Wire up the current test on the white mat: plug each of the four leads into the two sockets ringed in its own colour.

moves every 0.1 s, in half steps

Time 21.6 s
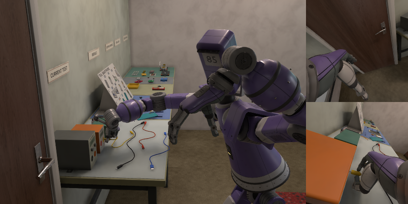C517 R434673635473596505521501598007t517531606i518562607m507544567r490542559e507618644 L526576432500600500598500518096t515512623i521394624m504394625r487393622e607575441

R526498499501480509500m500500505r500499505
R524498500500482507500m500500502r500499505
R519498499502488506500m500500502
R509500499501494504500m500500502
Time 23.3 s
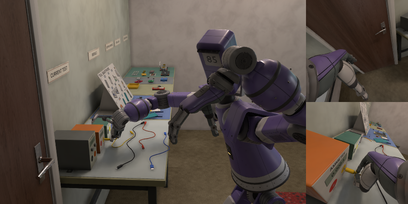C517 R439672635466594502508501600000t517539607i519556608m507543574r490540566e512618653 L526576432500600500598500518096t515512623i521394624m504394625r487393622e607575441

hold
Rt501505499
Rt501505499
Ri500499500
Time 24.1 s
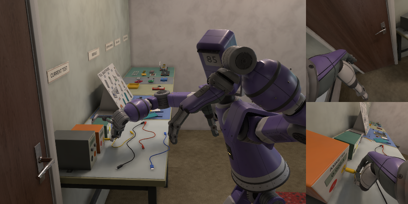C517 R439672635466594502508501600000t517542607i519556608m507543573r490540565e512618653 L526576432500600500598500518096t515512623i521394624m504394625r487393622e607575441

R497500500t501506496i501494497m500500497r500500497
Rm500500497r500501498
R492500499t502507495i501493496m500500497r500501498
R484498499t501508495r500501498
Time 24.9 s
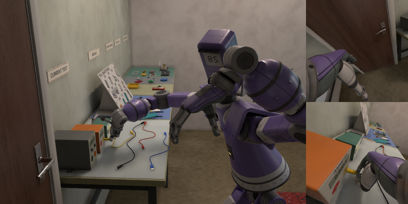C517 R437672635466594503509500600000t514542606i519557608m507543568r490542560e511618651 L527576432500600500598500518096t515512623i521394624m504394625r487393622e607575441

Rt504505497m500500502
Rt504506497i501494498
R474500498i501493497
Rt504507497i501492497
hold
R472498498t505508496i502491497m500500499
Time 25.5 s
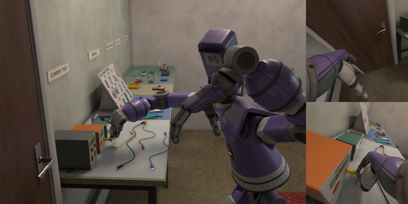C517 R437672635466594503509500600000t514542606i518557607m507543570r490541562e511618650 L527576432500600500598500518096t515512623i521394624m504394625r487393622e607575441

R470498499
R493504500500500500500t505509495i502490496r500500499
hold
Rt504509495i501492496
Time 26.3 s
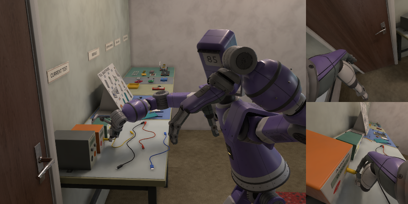C517 R437673635466594503509500600000t515542606i519556608m507543569r490541561e511618651 L526576432500600500598500518096t515512623i521394624m504394625r487393622e607575441

R503502500t503498498i499501498m500500503r500500503
R507498500t503489501i499508500m499500505r500500505
R510488500t502488501i498510501
R512476499t501489501
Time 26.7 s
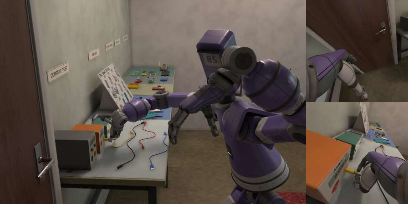C517 R438672635466594503509500600002t517535606i518560607m506543573r490541565e512618652 L526576432500600500598500518096t515512623i521394624m504394625r487393622e607575441

R510470498500498500500t500495500
R509470499
R506482501
Rt500501500
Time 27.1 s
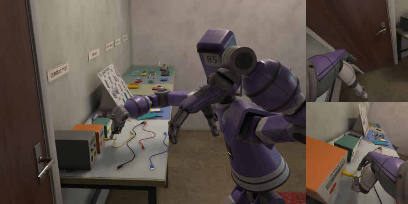C517 R440666635466594503508500600012t517528607i517566608m506543574r490541566e513616654 L526576432500600500598500518096t515512623i521394624m504394625r487393622e607575441

R500500500
hold
R500500497t500499500
R505498489500494500500
R509498479500488500500
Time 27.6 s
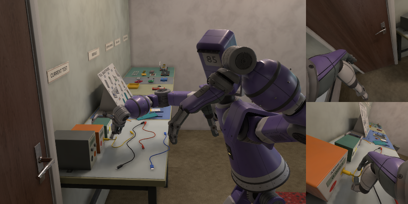C517 R440666633466594502506500600012t517528607i517566608m506543574r490541566e513616654 L526576432500600500598500518096t515512623i521394624m504394625r487393622e607575441

R515496465502480499500
R520494452500474497500
R524494444500468497500
R527494437500464497500
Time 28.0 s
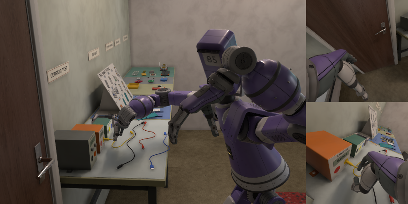C517 R445665623468595496485499599012t517527607i517566608m506543574r490541566e514615655 L526576432500600500598500518096t515512623i521394624m504394625r487393622e607575441

R527496434500464497500
R529498430499462498500
R528502432499462498500
R527504434500462497500
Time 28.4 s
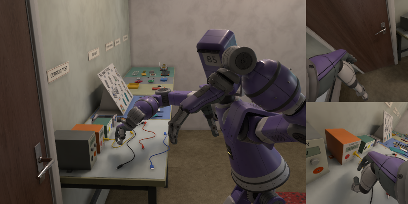C517 R450665610471595488462500592012t517527607i517566608m506543574r490541566e514616655 L526576432500600500598500518096t515512623i521394624m504394625r487393622e607575441

R525508436500462497500
R527514437502464499500
R525522438500464497500
R525526441500464497500
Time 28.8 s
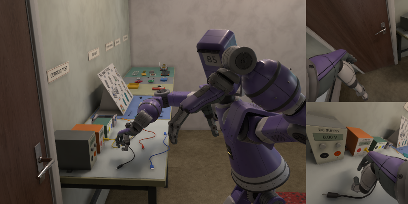C517 R457668594477596482436499577012t517527607i517566608m506543574r490541566e513617653 L526576432500600500598500518096t515512623i521394624m504394625r487393622e607575441

R522530445499466498500
R519528455499470498500
R515520465499478498500e497502495
R510514476500484500500
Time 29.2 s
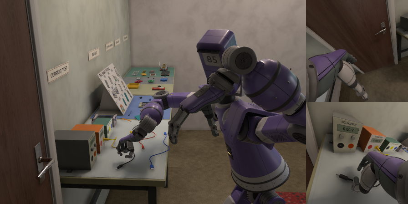C517 R461673585482596478422500563012t517527607i517566608m506543574r490541566e512619652 L526576432500600500598500518096t515512623i521394624m504394625r487393622e607575441

R504508488
hold
hold
hold
R491508491
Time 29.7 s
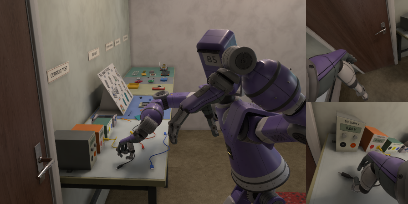C517 R461674584482596477421500561012t517527607i517566608m506543574r490541566e511619651 L526576432500600500598500518096t515512623i521394624m504394625r487393622e607575441

R483518480
R478530469500498500500
R475536464
R483536475
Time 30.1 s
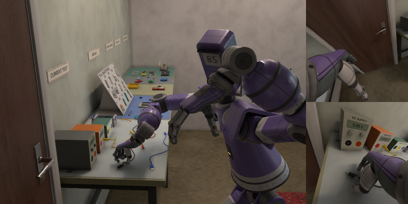C517 R457680578483596477420500560012t517527607i517566608m506543574r490541566e508622645 L526576432500600500598500518096t515512623i521394624m504394625r487393622e607575441

R492532489
R499518498
R500506500
Rt500505500i500495500
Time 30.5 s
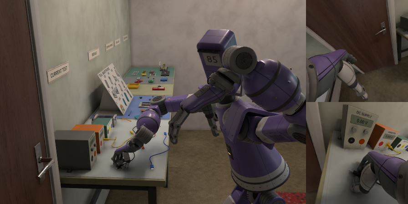C517 R456684577482596477420500560012t517528606i517566608m506543574r490541566e507624643 L526576432500600500598500518096t515512623i521394624m504394625r487393622e607575441

hold
Ri501495500
Ri501495500
Ri501495500
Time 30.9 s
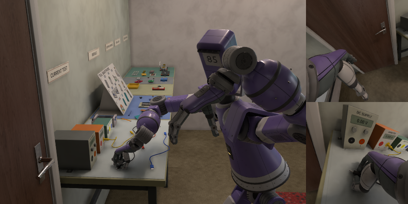C517 R456683577482596477420500560006t518531606i518561608m506543574r490541566e507624643 L526576432500600500598500518096t515512623i521394624m504394625r487393622e607575441

Rt500503500i500495500
Rt500504500i500495500
Rt500504500i501495500
Rt500500499i500498499
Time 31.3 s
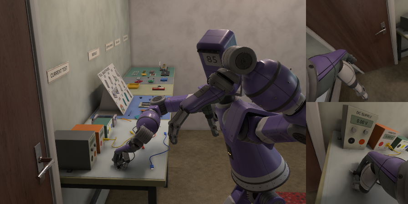C517 R455683577482596477420500560002t518533607i519558609m506543574r490541566e507624643 L526576432500600500598500518096t515512623i521394624m504394625r487393622e607575441

Rt500503498i501496497m500500499r500500499
Rt500506497i501493496m501500497r500500497
Rt501507497i501493496
Rt501507497i501492496m500500497r500500497
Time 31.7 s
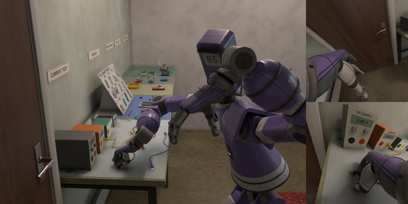C517 R456684577482596477420500560001t518534606i519557607m506543572r490541564e507624643 L526576432500600500598500518096t515512623i521394624m504394625r487393622e607575441

Rm500500497r500500497
Rm500500497
Ri501493497m500500497r500500497
hold
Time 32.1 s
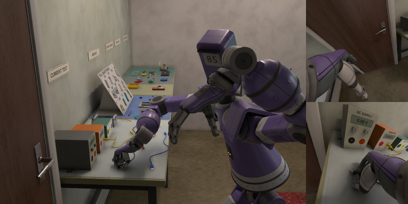C517 R456684577482596477420500560001t518534606i519557607m507543567r490541560e507624643 L526576432500600500598500518096t515512623i521394624m504394625r487393622e607575441

R501496502m500500497r500501497
R501484502
R498468501500506500500t500505498m500501497r500501498
R494458499500514500500t500503499i501495498r500501498
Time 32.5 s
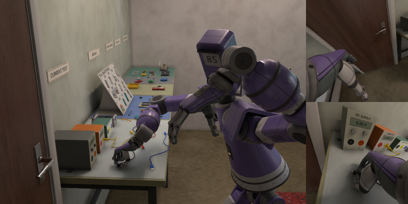C517 R456681577482596477421500562001t518534606i518557608m507544564r490542557e507623643 L526576432500600500598500518096t515512623i521394624m504394625r487393622e607575441

R492456499500522500500t500502499i501496498m500501499r500501499
R487458499502530499500m500500501r500500501
R484458499500534500500
R486462500500536500500e479478463
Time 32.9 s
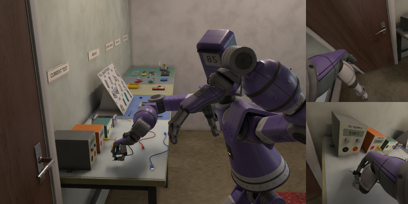C517 R453672577478596481435500576002t518534606i519557608m507544564r490542557e504620638 L526576432500600500598500518096t515512623i521394624m504394625r487393622e607575441

R484462502500536500500e478468462
R481466501502536499500e480464461
R476474500500536500500e482466457
R468484500500534500500e483470455
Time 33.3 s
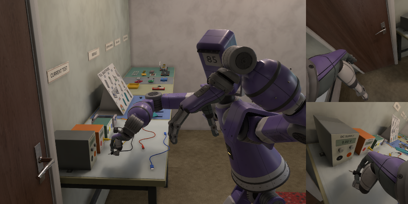C517 R449665578475596487454500589002t518534606i519557608m507544564r490542557e499613630 L526576432500600500598500518096t515512623i521394624m504394625r487393622e607575441

R467496501502534499500e484476453
R465506503502534499500e486482449
R467516501500536500500e489488446
R471526501498536501500m500500501e491500445
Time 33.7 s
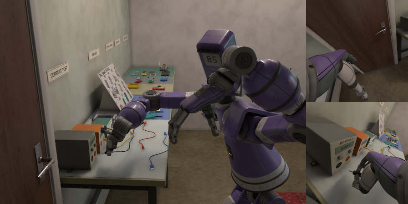C517 R441665578472596495482500598002t518534606i519557608m507544564r490542557e497609619 L526576432500600500598500518096t515512623i521394624m504394625r487393622e607575441

R477532499500534500500t500503498i500495497m500501500
R480530499501530502500t500504498i501494497m500501499r500501499
R486524500501524502500
R490518502500516500500t501503499i501496498
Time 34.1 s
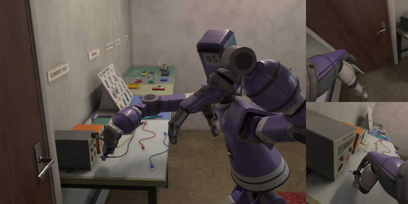C517 R437671578471596501504500600002t517534606i519557608m507545564r490543557e496613609 L526576432500600500598500518096t515512623i521394624m504394625r487393622e607575441

R494510502500510500500t501502499
Rm500499501r500499501
hold
hold
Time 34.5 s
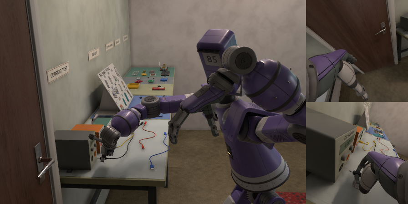C517 R436673579472596503509500600002t518534606i519557608m507544564r490542557e496614607 L526576432500600500598500518096t515512623i521394624m504394625r487393622e607575441

R490502500499502498500
R478502501499506498500
R473502500499508496500
R476502500499508496500
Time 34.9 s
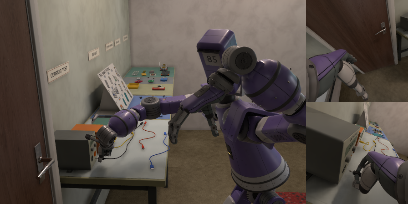C517 R433673579473596503511500599002t518534606i519557608m507544565r490542557e496614602 L526576432500600500598500518096t515512623i521394624m504394625r487393622e607575441

R481502501
R486500500
R488500501
R490500500
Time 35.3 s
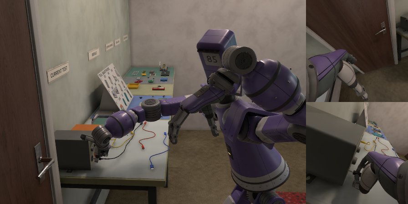C517 R429673579475597503514500599002t518534606i519557608m507544565r490542557e496615597 L526576432500600500598500518096t515512623i521394624m504394625r487393622e607575441

hold
hold
Rt500503499i500495498
Rt501504498i501494497m500501499
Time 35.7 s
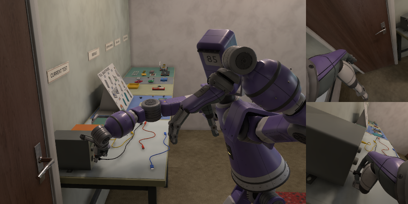C517 R429673579474597503514500599002t517534606i518557608m507544565r490542557e496615596 L526576432500600500598500518096t515512623i521394624m504394625r487393622e607575441

Rt501507497i502492496
R496500501t502512494i503487492m500501500
R493500500t503518490i504482488
R490500500t503520488i504480486r500501499
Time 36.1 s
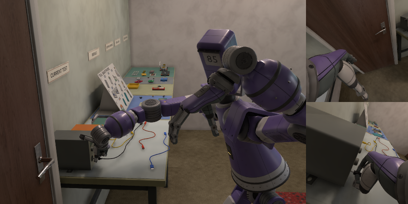C517 R428673579474597503514500599001t517535605i519556608m507545564r490542557e496615595 L526576432500600500598500518096t515512623i521394624m504394625r487393622e607575441

R487500499t504522486i505479484m500500499
Rt504521487
hold
hold
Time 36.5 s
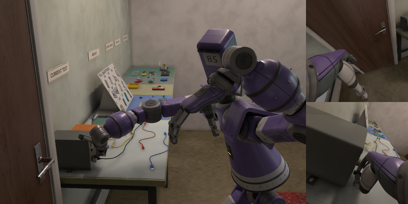C517 R427673579474597503514500599000t517536605i519556607m507545563r490543556e497615594 L526576432500600500598500518096t515512623i521394624m504394625r487393622e607575441

hold
R497500500t502511494i502488493
R500502500t500500499i500499500
Rt500499500i499500500
Rt500498500i497501499
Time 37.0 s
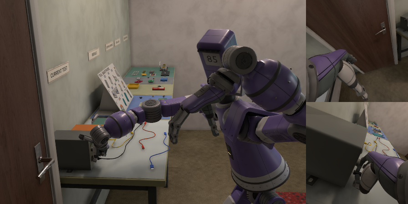C517 R427673579474597503514500599002t517535605i519558609m507545563r490543556e497615594 L526576432500600500598500518096t515512623i521394624m504394625r487393622e607575441

Rt500498500i499501499
Rt500497501i499501499
Rt500496500i500502499
R502500499t500498500
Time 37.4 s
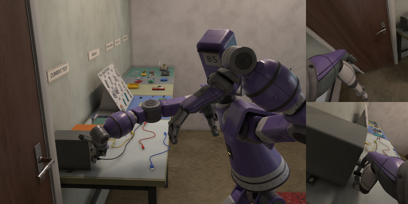C517 R427673579474597503514500599007t517531606i518560607m507545563r490543556e497615594 L526576432500600500598500518096t515512623i521394624m504394625r487393622e607575441

R506500498500498503500t500500499
R514498500502496506500t500501500i499502500m500499502r500499501
R523496501501494509500
R529496499500494510500m500499504r500499503
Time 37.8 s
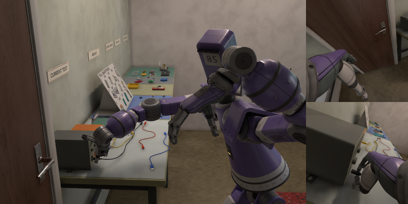C517 R429673579471596503512500599007t517531605i518562607m507545564r490543557e496614600 L526576432500600500598500518096t515512623i521394624m504394625r487393622e607575441

R526498499501494509500m500499506r500499505
R519500499502496506500t501500501i500500501m500500506r500499505
R509500499m500500505r500499505
Rm500500504r500499504
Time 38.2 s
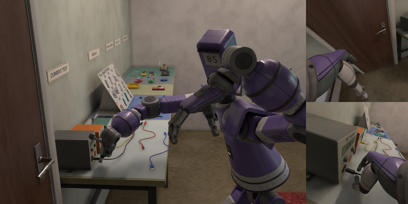C517 R434673579466594503508500600007t517531606i518563608m507544571r490541562e496614606 L526576432500600500598500518096t515512623i521394624m504394625r487393622e607575441

hold
Rt500503500i500497500r500500502
Rt500505500i501495500r500500501
Ri501494500
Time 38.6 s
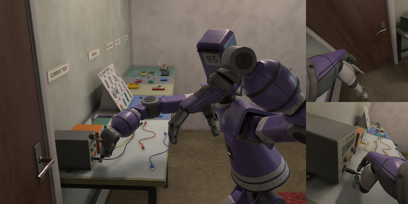C517 R434672578466594503508500600005t518533606i518562608m507543574r490540566e496614606 L526576432500600500598500518096t515512623i521394624m504394625r487393622e607575441

Ri501494500
Ri501494500
Rt500501500i501495499
Rt500502500i501494499
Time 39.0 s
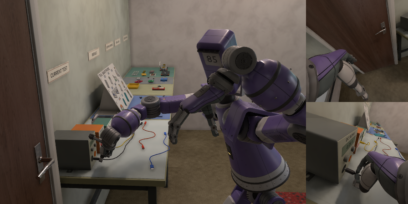C517 R434673578466594503508500600000t518536606i519554608m507543574r490540566e496614606 L526576432500600500598500518096t515512623i521394624m504394625r487393622e607575441

Rt500503500i499500500
Rt500500499i500499499
R497500500t501509494i502490493m500500499r500500498
Rt502517489i504482488m500500497r500500497
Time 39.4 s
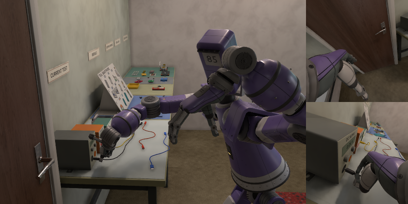C517 R434673578466594503508500600000t517537606i519552608m507543574r490540566e496614606 L526576432500600500598500518096t515512623i521394624m504394625r487393622e607575441

Rt502516491i503484490r500500497
R497500500t502516490i503484489m500500497r500500497
R491500501t503519488i505482486m500500497r500500497
R486498500t503521485i505480483m500500497r500500497
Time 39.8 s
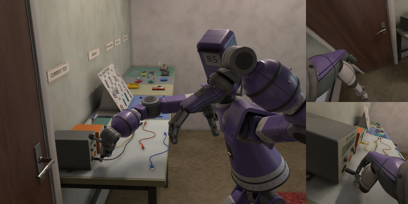C517 R434673578466594503508500600000t517537607i519552609m507544570r490540562e496614606 L526576432500600500598500518096t515512623i521394624m504394625r487393622e607575441

R480498499t504523483i505478481m500500497r500500497
R476498500t505524483i506478481m500500497r500501497
R474498501m500500497r500501497
R472498502m500500497
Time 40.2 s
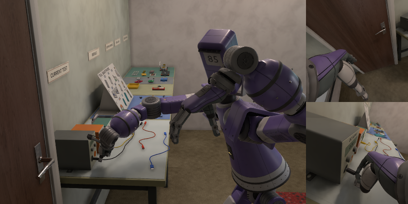C517 R432672578467594503508500600000t515538606i519552609m507544566r490541558e496614604 L527576432500600500598500518096t515512623i521394624m504394625r487393622e607575441

R472498502
R476500500i506477480m500501498r500501499
hold
hold
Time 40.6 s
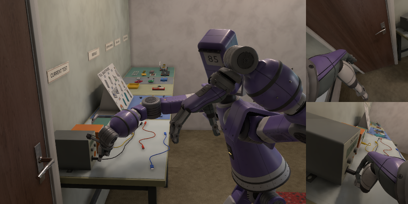C517 R431672579466594503509500600000t515539606i519552609m507545563r490542556e496614603 L527576432500600500598500518096t515512623i521394624m504394625r487393622e607575441

hold
hold
hold
hold
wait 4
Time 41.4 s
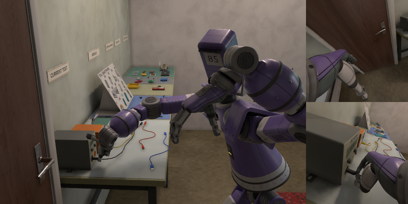C517 R431672579466594503509500600000t515539606i519552609m507545563r490542556e496614603 L527576432500600500598500518096t515512623i521394624m504394625r487393622e607575441

R492500499t506522484i506478481r500501500
R503500500t504513492i503489490m500499503r500499503
R506502498t503499499i500505497m499499507r500498508
R509498499t502490501i499513499r500499507
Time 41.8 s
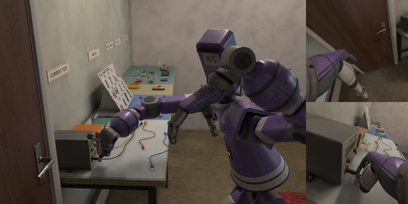C517 R432673579466594503508500600000t516539606i519553607m507544566r490541560e495614605 L526576432500600500598500518096t515512623i521394624m504394625r487393622e607575441

R512486499t502488502i498514500r500499506
R510474500m500500502
R509470499t500497499i499503500m500500502r500499502
R509472499m500500504r500500501
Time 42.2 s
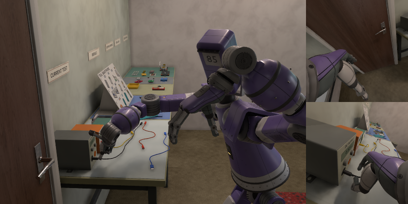C517 R434667578466594503508500600013t518528607i517567607m506543571r490540566e495611607 L526576432500600500598500518096t515512623i521394624m504394625r487393622e607575441

R507482500i500499500
hold
hold
hold
R505500507500494500500
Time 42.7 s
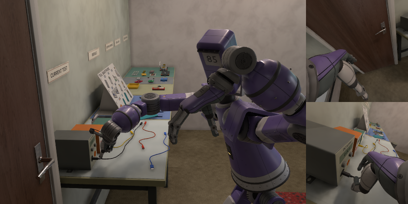C517 R435666578466594503508500600012t518528606i517566607m506543574r490540566e495610608 L526576432500600500598500518096t515512623i521394624m504394625r487393622e607575441

R510500515500488500500
R517498527500480500500e505484555
R524496534500472500500
R529496541500468500500
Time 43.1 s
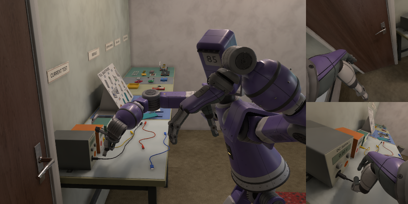C517 R438666583466594498494500600012t518528606i517566607m506543574r490540566e497607619 L526576432500600500598500518096t515512623i521394624m504394625r487393622e607575441

R531496544500464497500
R533498547500462497500
R535498546502462499500
R534498545502464499500
